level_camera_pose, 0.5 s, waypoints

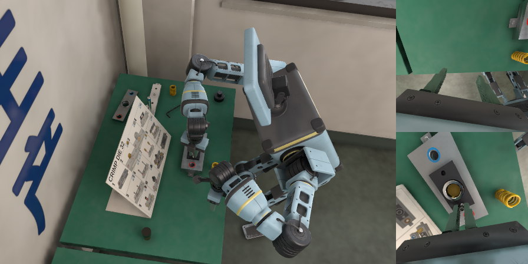R 62 1347 851, 0 100 0, 92 0 -38, 12. L 150 1284 601, 1 100 -1, 39 1 92, 70. Base. Camera 2260, 5 81 58, 100 -6 0
R516837463500600500592500462012 L537821400501600499539501592070 B500500500

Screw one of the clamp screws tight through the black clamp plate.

R516838463500600500592500462000
